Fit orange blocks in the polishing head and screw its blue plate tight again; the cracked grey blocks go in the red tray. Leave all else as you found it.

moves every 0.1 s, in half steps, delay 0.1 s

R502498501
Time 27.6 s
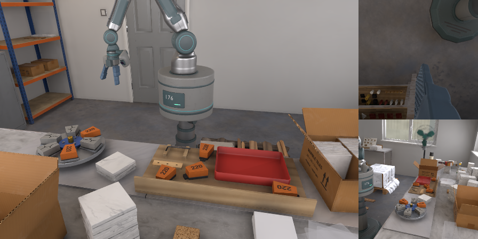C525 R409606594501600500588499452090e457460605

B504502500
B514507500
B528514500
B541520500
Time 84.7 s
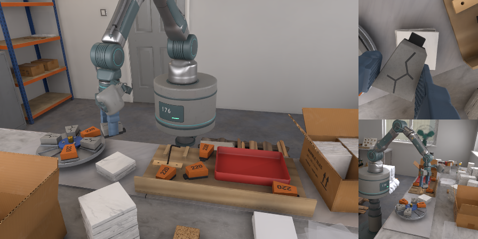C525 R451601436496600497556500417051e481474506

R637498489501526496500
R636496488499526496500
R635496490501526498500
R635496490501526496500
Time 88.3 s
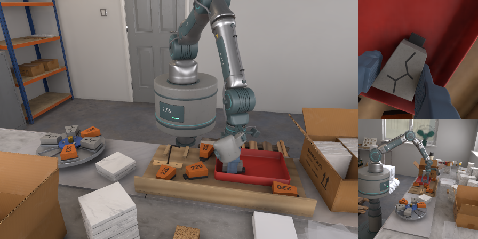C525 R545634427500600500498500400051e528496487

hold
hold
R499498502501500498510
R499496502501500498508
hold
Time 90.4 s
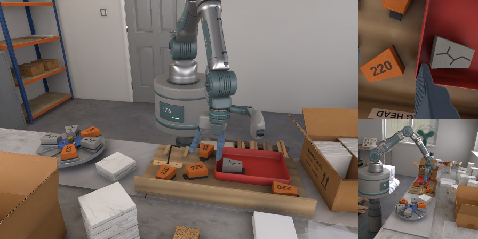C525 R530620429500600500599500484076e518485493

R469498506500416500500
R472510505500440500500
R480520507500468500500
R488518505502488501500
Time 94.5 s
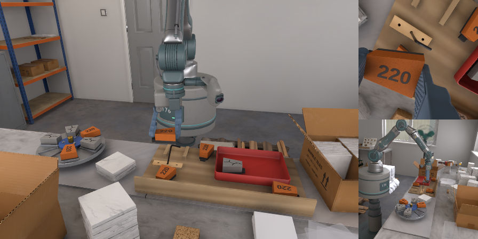C525 R491601433503600497600497493066e497472505

R365496510494576498500
R365496510492576498500
R365496510492574498500
R363496511494576498500
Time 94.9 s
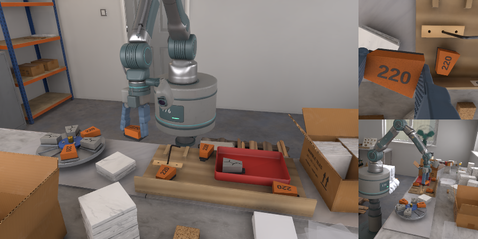C525 R467601435503600492586493449066e487472507

R363496509494576498500
R365498510494576498500
R365496510494576498500
R364496512494576498500
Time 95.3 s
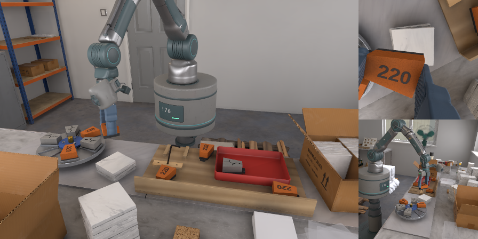C525 R437601437499599487542489410066e471475509

R365496510494576498500
R365498510494574498500
R365498510494574498500
R365496510494576498500
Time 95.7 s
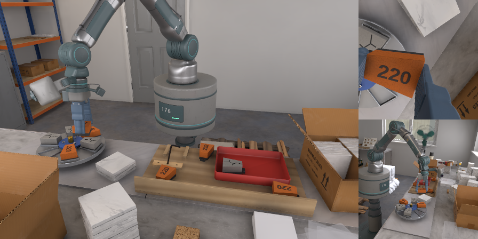C525 R410601439495599485491485402066e459480510

R365498510492576498500
R371508511494570498500
R380524509494562498500
R403546507496544499500
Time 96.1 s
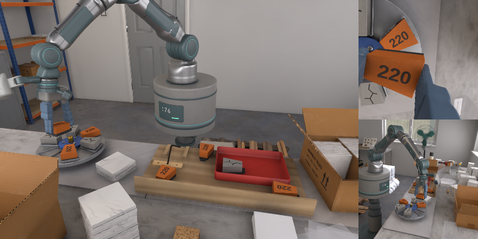C525 R383604441490598485445482418066e447490510

R426566505498526499500
R454568502499512502500
R473556501
R492530500
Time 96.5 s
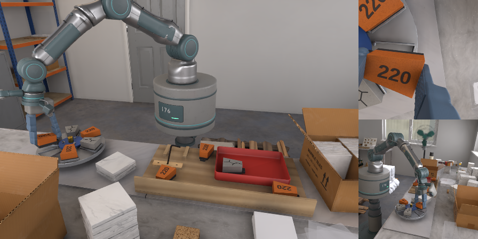C525 R372617442489598486435482426066e438502508

R499510502
hold
R504496501
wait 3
R506496500
R509496498
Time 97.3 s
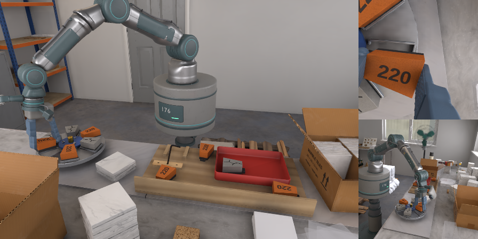C525 R371619442488598485435481426066e438504508

hold
R504494501
hold
hold
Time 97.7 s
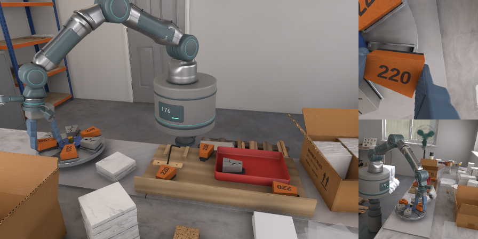C525 R372618442488598485436481426066e438503507

R502508501
R500520500
R502524499
R504514499
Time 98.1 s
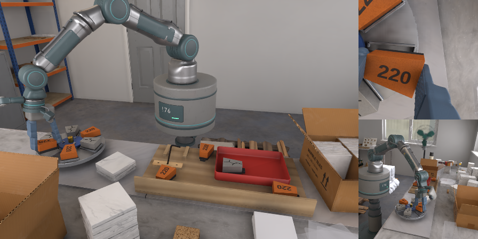C525 R372621442488598486435481426066e438505507

R505506503
R502500509
R503498505
R506498500
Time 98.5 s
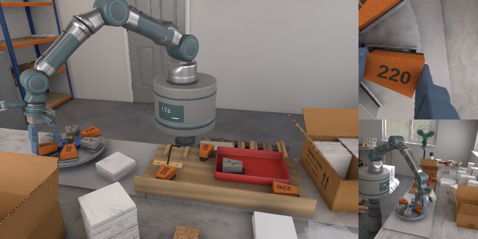C525 R372624442488598485436481426066e437506506

R506500500502498499500
R503500505
R502500509502500499500
R506502508502500499500
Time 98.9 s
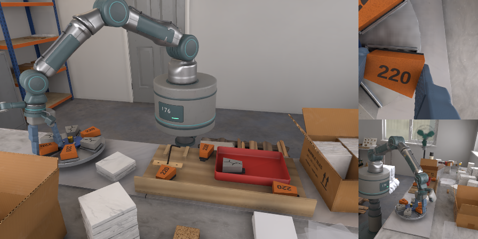C525 R372624442489598486436483425066e437507506

R509504506503500497500
R509504504505500495500
R509506506505500495500
R509506506505500495500
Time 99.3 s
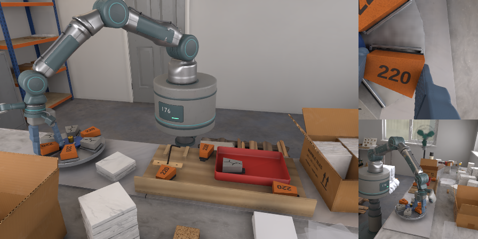C525 R373625443492599490435487425066e436509505

R505506505506500493500
R503508503508502492500
R500510500511502490500
R501510498511500490500
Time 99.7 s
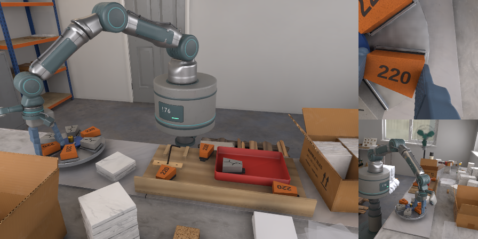C525 R373626444497600495435494424066e435513504

hold
hold
hold
R502498501500500500510
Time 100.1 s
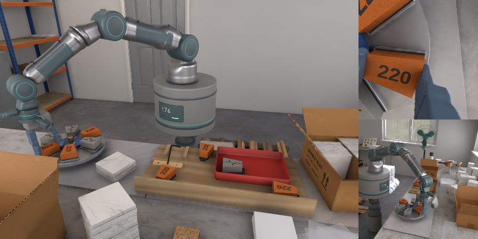C525 R373627444501600500435501424066e434519503

R502498501500500500508
hold
R502494501
R502476501
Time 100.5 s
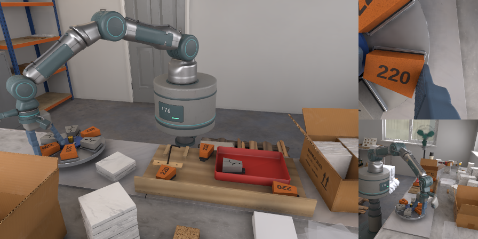C525 R373628444501600500435501424074e434519503

R500456500
R500434506500496500500
R500426516500488500488
R497446543500460500500
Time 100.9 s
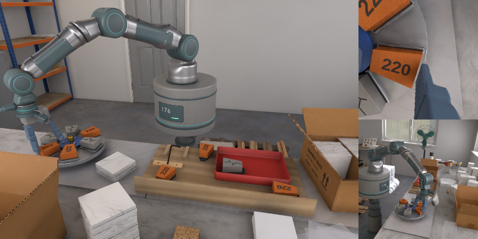C525 R373619444501600500436501423074e435512505

R492476568500428500500
R491498582500412500500
R489504580500416500500
R494516561500442500500
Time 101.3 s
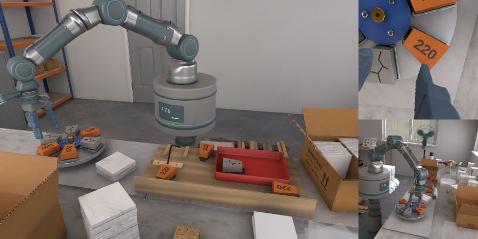C525 R371614457501600500479500402062e434503512

R498526539500470500500
R502522517
R502508507502498501500
hold
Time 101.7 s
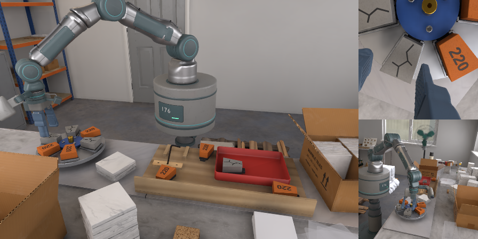C525 R370619464501600500499500400062e433503514

R504496501500500500500
hold
hold
R504512501
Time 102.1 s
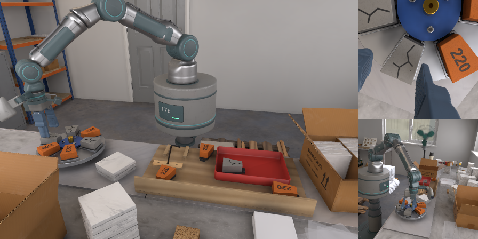C525 R370619464501600500499500400062e433503514

R504526501
R506534502
R504530501
R503526503
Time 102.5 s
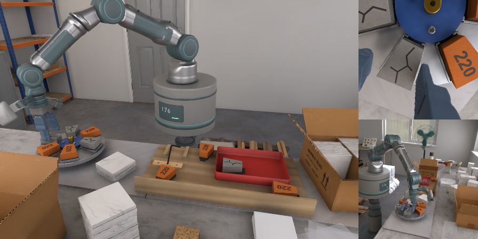C525 R370623464501600500499500400062e432505513

R503520505
R501508502
hold
hold
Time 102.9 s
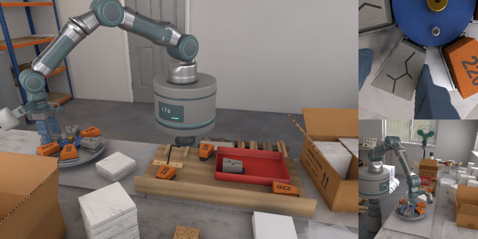C525 R370628464501600500499500400062e431507513

R504498501500500500460
R501498502500500500460
R501498502500500500460
hold
R504496501
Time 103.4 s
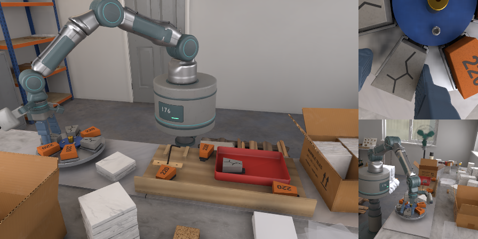C525 R370628465501600500499500400061e431508513

hold
R504496501500500500490
R504496501500500500490
R504496501500500500490
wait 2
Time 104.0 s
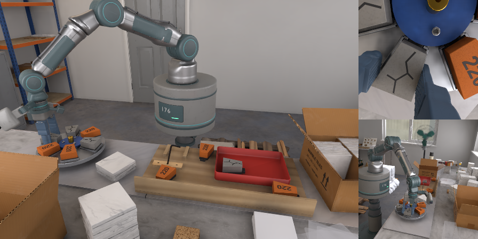C525 R370628465501600500499500400051e431507513

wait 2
R502494501502500507500
R504490501503500513500
R504488501504500518500
R502488501504500518500
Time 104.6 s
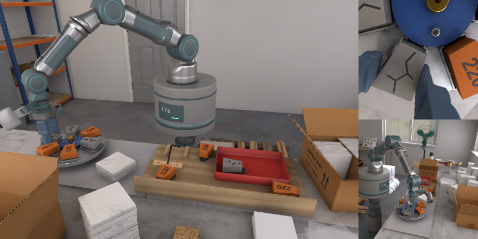C525 R370627465494600501499501400051e433504512

R498490501503500513500
R493492502502500509500
R489492503501500504500
R489492503501500504500
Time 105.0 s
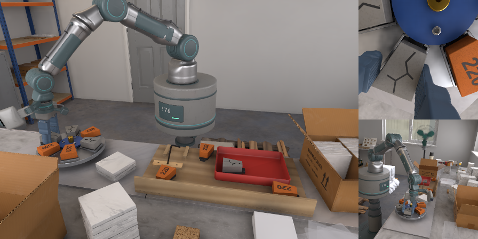C525 R369627465487599503499503400051e435503512

R491484504499500502500
R495476503501500498500
R495464503498500491500
R498460501499500489500
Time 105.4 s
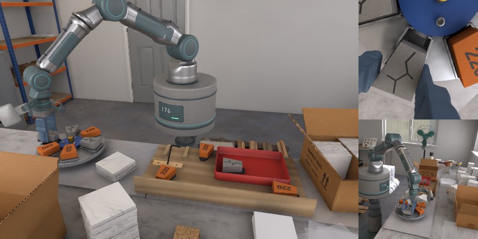C525 R367623465489599503499502400051e434502513

R499468502498500491500
hold
hold
R502496501
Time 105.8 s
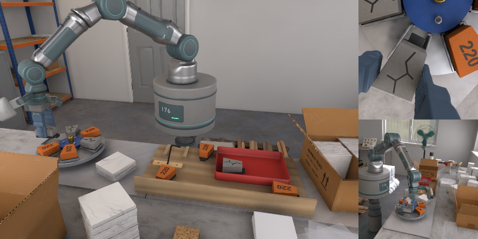C525 R367620465493600502499502400051e434501514

hold
hold
hold
R501496502
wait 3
R512470501
R527442499500498500500
